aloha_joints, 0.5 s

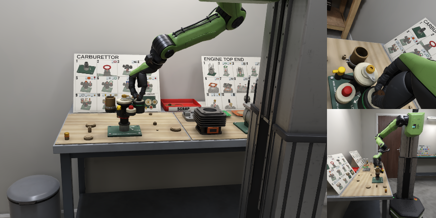R joints -41 52 119 -58 81, 292 -404 147, 0 -1 -100, 78 -62 1, 8, tips 19 34 124, 23 56 124, 6 58 124, -10 40 59. Torso joints 858. Base. Camera 221 719 414, -2 -96 -27, -100 1 4
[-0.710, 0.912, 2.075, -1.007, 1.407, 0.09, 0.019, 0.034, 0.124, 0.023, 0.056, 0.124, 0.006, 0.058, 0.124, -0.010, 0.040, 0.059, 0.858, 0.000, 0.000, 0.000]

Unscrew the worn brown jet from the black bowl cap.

[-0.906, 1.212, 1.945, -0.396, 1.228, 0.08, 0.019, 0.033, 0.124, 0.023, 0.058, 0.124, 0.006, 0.060, 0.124, -0.010, 0.041, 0.058, 0.858, 0.000, 0.000, 0.000]
